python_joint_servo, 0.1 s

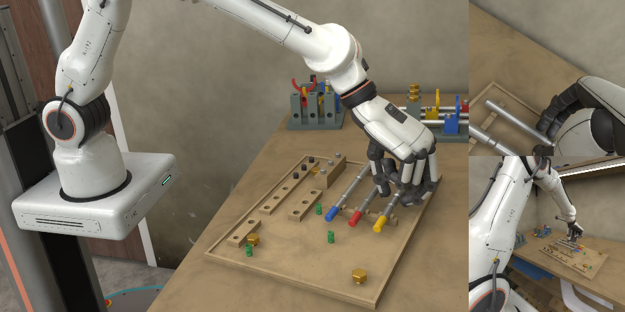R joints -2 28 93 -24 34 17, 743 13 40, -10 2 -99, 97 -22 -10, 21, tips 21 45 177, 33 87 178, 9 88 178, -14 57 94, -31 56 85. Torso joints 429. Base. Camera 798 -847 541, -36 83 -42, 93 34 -13
arm.servo_j([-0.026, 0.490, 1.626, -0.412, 0.589, 0.294])
arm.gripper.move(0.021)
arm.move_thumb(0.021, 0.045, 0.177)
arm.move_index(0.033, 0.087, 0.178)
arm.move_middle(0.009, 0.088, 0.178)
arm.move_ring(-0.014, 0.057, 0.094)
arm.move_little(-0.031, 0.056, 0.085)
torso.move(0.429)
base.move(0.000, 0.000, 0.000)

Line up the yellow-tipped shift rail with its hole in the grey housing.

arm.servo_j([-0.026, 0.490, 1.626, -0.414, 0.587, 0.296])
arm.gripper.move(0.020)
arm.move_thumb(0.021, 0.048, 0.177)
arm.move_index(0.033, 0.085, 0.178)
arm.move_middle(0.009, 0.085, 0.178)
arm.move_little(-0.030, 0.056, 0.085)
